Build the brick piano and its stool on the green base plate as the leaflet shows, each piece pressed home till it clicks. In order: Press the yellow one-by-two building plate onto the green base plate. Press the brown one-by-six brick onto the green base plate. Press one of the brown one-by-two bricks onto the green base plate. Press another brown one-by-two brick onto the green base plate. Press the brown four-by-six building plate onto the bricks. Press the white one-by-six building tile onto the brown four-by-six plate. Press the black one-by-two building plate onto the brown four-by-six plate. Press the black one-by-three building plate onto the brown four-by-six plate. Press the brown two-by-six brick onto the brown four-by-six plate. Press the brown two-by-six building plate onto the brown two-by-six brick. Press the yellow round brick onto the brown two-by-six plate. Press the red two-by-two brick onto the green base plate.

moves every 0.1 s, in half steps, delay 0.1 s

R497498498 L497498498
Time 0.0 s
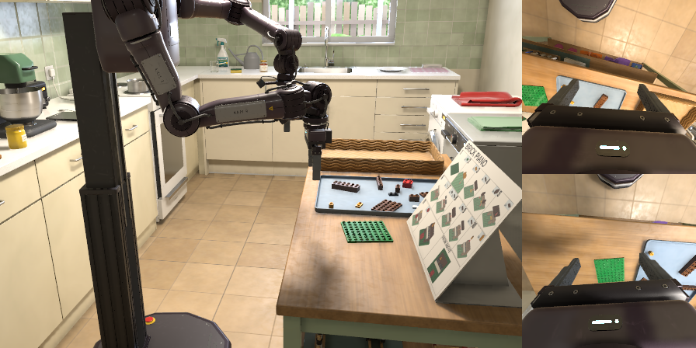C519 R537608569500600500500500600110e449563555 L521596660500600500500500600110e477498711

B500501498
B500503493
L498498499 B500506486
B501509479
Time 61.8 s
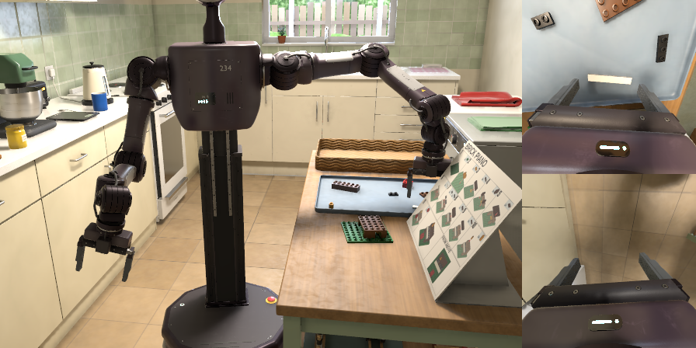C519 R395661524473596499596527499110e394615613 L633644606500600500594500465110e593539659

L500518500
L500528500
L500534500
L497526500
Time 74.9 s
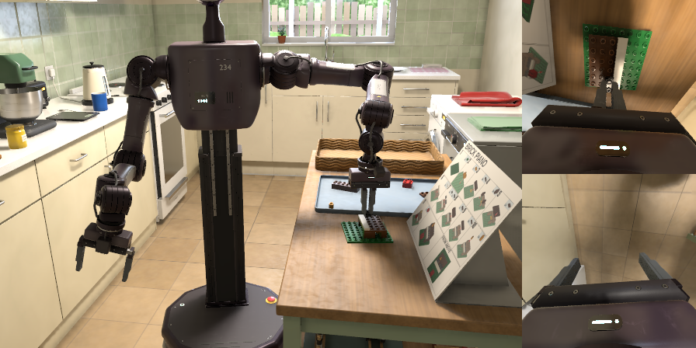C519 R395661525473596499596527499110e394614613 L577641575500600500400500501009e594552643

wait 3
L499500502
L502502501
L500504503502502501500
L499504502
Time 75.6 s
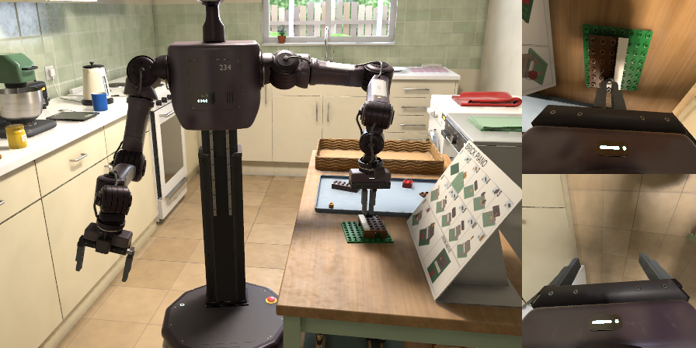C519 R395661524473596499596527499110e394614613 L578642575500600501400500501009e594552643

L497504500500500500500
L497504500
L498506503
L498506503498500499500
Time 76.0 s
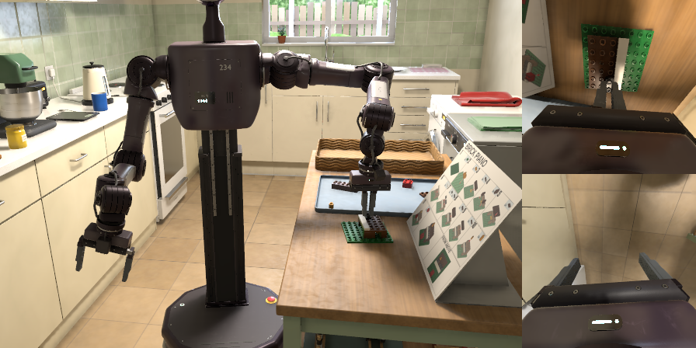C519 R395661524473596499596527499110e394614613 L577643575500600501400500501009e593553642

L499508502
L499512502
L499512502
L499514502
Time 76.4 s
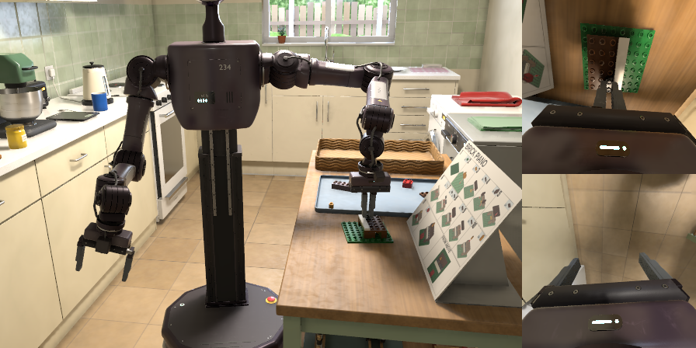C519 R395661525473596499596527499110e394614613 L577644575500600500400500501009e593553642

hold
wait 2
L498512503
L498508503
L498506503
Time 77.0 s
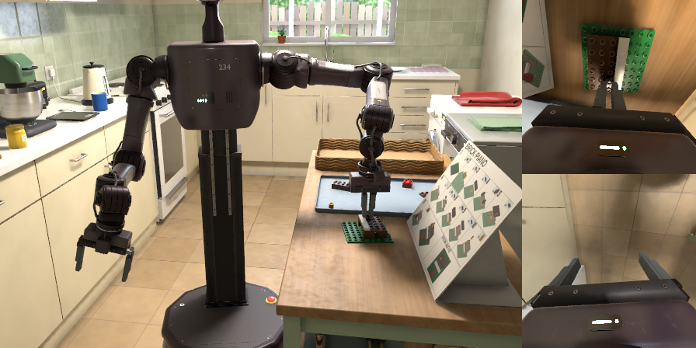C519 R395661525473596499596527499110e394614613 L577644575500600500400500501009e593553642

L499504502
L499502502
L499500502
L499498502
L498496503500500500511
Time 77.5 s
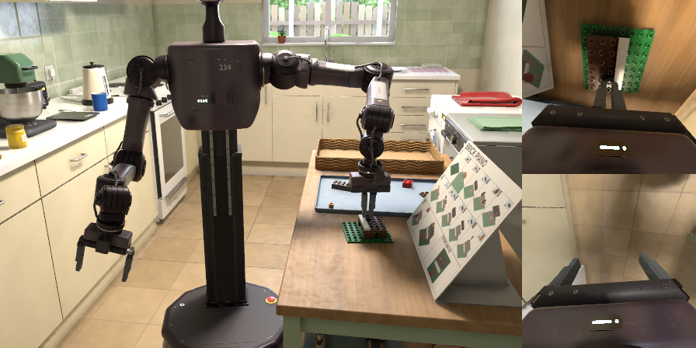C519 R395661524473596499596527499110e394614613 L577644575500600500400500501009e593553642

hold
hold
hold
L499496502
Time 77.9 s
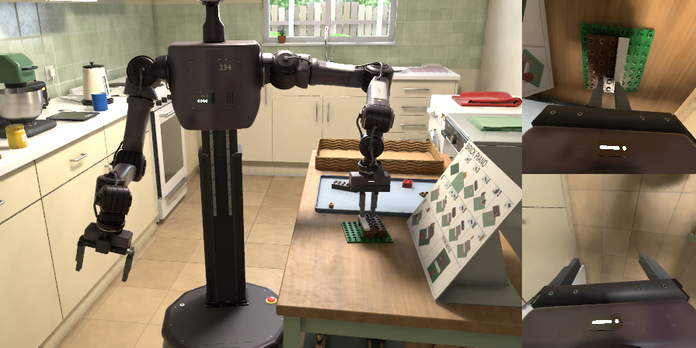C519 R395661524473596499596527499110e394614613 L577644575500600501400500501020e594553643

L500490503
L501482506498498499500
L503480515498488499500
L511482529500478500504
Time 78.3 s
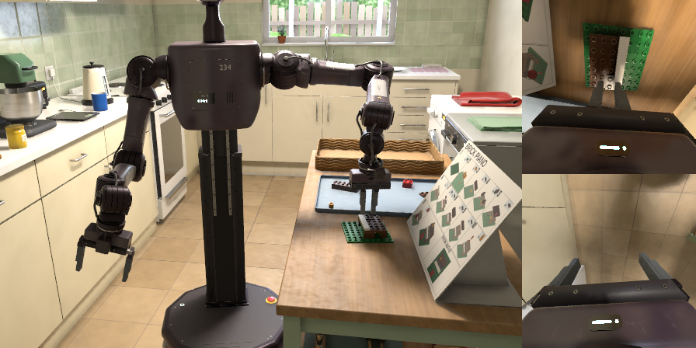C519 R395661524473596500596527499110e394614613 L578641576500600500400500497020e594550645

L520490546500462500500
L528498562500448500500
L538502569500438500500
L544502571500432500500e492454550
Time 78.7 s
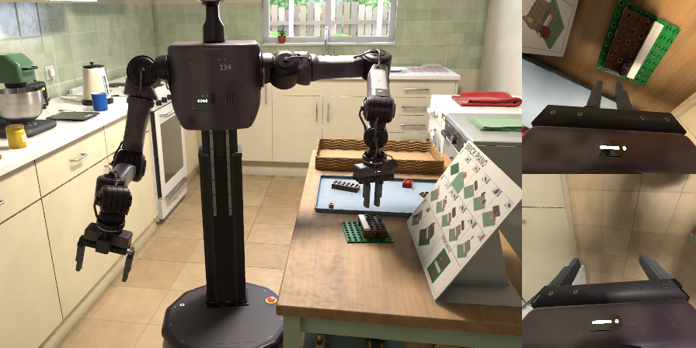C519 R395661525473596499596527499110e394614613 L584640586500600500406500467024e594543652

L548500569500430500500
L550500563499430502500
L551502559500430500500
L554500554500430500500
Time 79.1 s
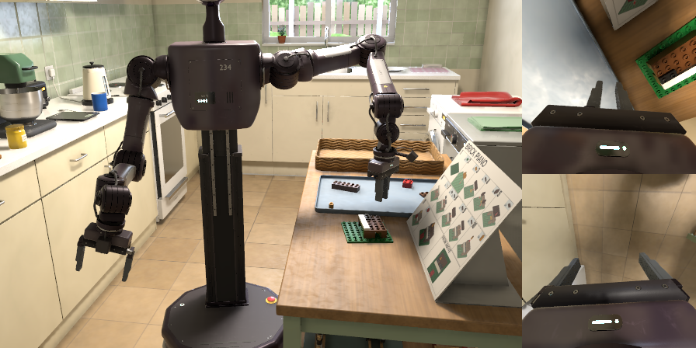C519 R395661525473596499596527499110e394614613 L595641601500600500436500423024e592533663

L558500549500430500500
L560500543500428500500
L562502537498428499500
L564502531500430497500e500508507
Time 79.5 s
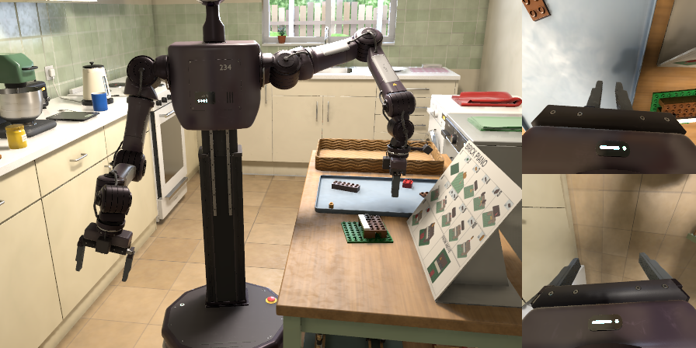C519 R395661525473596499596527499110e394614613 L608641611499600500487500401024e589528668

L565500527501430498500e503516502
L569500522500430500500
L572502517500430500500
L574502512500430500500
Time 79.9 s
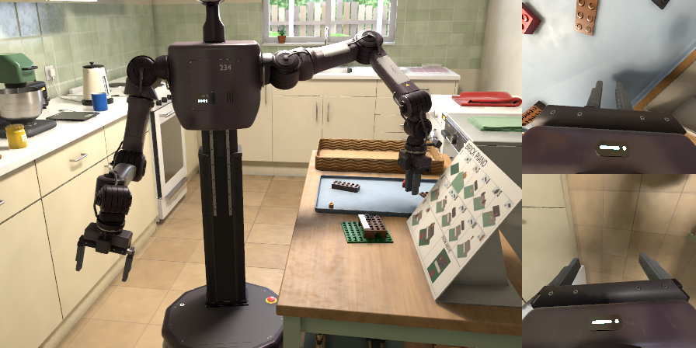C519 R395661525473596499596527499110e394614613 L624642616500600500540500408024e590530669

L575500504500430500500
L577500501501428498500
L582500495501430498500
L582500492498434499500
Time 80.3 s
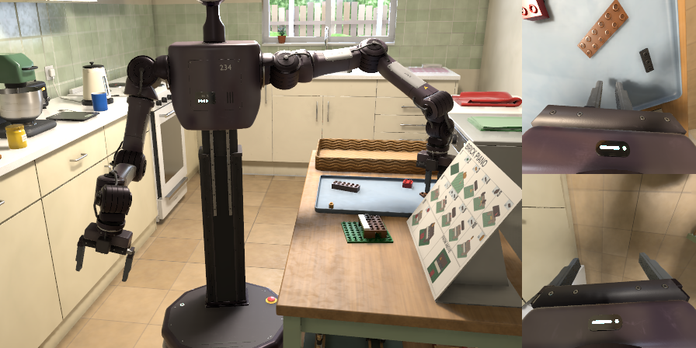C519 R395661524473596499596527499110e394614613 L642643616500600500582500443024e592536662

L569500489498444499500
L557500491501454498500
L543502493501462498500
L529504495501474498500e493548417
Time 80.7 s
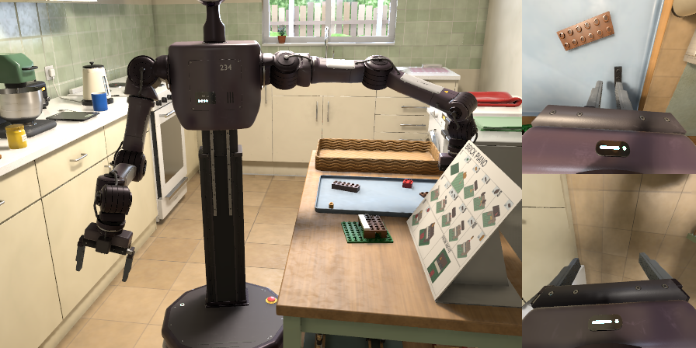C519 R395661524473596499596527499110e394614613 L658644613500600500599500484024e594551644

L517498498501486498500e489530431
L506494499500494497500e495514464
Le499506489
L496498505500500500500e499500494
